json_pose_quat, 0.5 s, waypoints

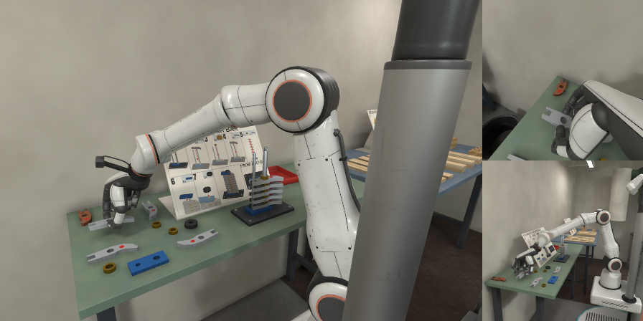R 626 322 30, -8 33 -94, 99 9 -5, 14, tips 24 41 154, 25 91 156, 9 62 93, -14 58 83, -30 58 75. Base. Camera -156 380 451, 79 -53 -30, -55 -84 2
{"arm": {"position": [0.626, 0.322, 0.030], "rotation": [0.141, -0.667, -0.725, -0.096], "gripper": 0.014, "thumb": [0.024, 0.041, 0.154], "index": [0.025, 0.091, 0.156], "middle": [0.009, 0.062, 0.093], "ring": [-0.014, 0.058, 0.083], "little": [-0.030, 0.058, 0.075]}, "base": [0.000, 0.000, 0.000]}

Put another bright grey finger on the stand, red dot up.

{"arm": {"position": [0.580, 0.233, 0.130], "rotation": [0.141, -0.671, -0.722, -0.096], "gripper": 0.000, "thumb": [0.025, 0.056, 0.148], "index": [0.028, 0.074, 0.148], "middle": [0.009, 0.064, 0.089], "ring": [-0.015, 0.060, 0.080], "little": [-0.030, 0.059, 0.072]}}
